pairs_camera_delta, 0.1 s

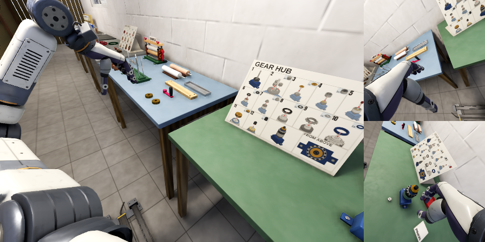R 504 162 169, 0 79 61, -6 -61 79, 27, tips 15 25 125, 23 67 125, 6 68 125, -10 40 66, -22 39 60. L -210 -122 501, 0 79 61, -59 49 -64, 96, tips 15 12 123, 21 -106 124, 4 -106 125, -13 -107 122, -28 -104 102. Base. Head 36 37. Camera 1298, 0 -79 -61

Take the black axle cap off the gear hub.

R: position x=+1 y=+1 z=-1 rotation rx=+0.2 ry=+0.0 rz=+0.1 grip=+1 thumb thumb_x=+0 thumb_y=+0 thumb_z=+0 index index_x=+0 index_y=+0 index_z=+0 middle middle_x=+0 middle_y=+0 middle_z=+0 ring ring_x=+0 ring_y=+0 ring_z=-1 little little_x=+0 little_y=+0 little_z=-1 | L: position x=+1 y=+0 z=-2 rotation rx=+0.1 ry=-0.1 rz=+0.1 | base forward=+10 left=+31 turn_left=+1.4
